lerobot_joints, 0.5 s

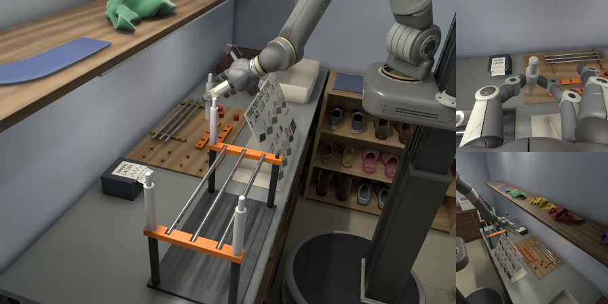R joints -42 28 -13 129 57 -35 88, 623 192 303, 78 -5 -63, -12 -99 -8, 17, tips 0 -22 175, 30 95 176, 0 18 177, -30 95 176. Torso joints 913. Base. Camera 262 1267 820, 22 -81 -54, -95 -30 5
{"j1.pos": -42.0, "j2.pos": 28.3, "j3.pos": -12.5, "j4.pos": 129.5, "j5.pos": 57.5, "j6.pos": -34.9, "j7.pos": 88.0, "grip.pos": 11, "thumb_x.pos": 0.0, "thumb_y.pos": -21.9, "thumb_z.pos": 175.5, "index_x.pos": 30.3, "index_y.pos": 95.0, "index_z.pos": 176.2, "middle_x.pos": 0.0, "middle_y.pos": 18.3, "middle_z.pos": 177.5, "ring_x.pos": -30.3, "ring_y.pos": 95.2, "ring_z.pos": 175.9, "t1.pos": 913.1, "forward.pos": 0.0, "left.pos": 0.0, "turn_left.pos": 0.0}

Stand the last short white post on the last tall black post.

{"j1.pos": -59.3, "j2.pos": 18.2, "j3.pos": -12.1, "j4.pos": 134.8, "j5.pos": 93.9, "j6.pos": -43.2, "j7.pos": 70.6, "grip.pos": 1, "thumb_x.pos": 0.0, "thumb_y.pos": -14.4, "thumb_z.pos": 172.8, "index_x.pos": 30.3, "index_y.pos": 94.9, "index_z.pos": 176.3, "middle_x.pos": 0.0, "middle_y.pos": 7.8, "middle_z.pos": 173.8, "ring_x.pos": -30.3, "ring_y.pos": 94.8, "ring_z.pos": 176.1, "t1.pos": 913.1, "forward.pos": -0.1, "left.pos": 0.0, "turn_left.pos": 0.0}
